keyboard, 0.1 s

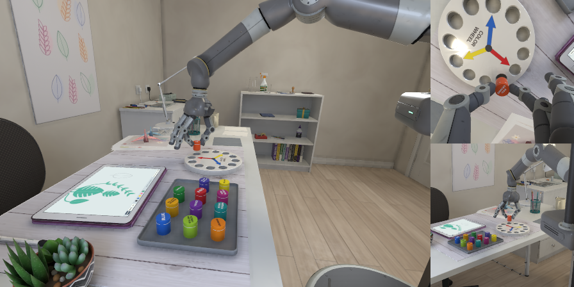R -66 244 818, -5 100 -2, -87 -5 -50, 24, tips 0 -25 176, 30 95 176, 0 23 178, -30 95 176. Base. Camera 323, 1 30 96, 100 -3 0

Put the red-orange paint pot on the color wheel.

> f7 x15
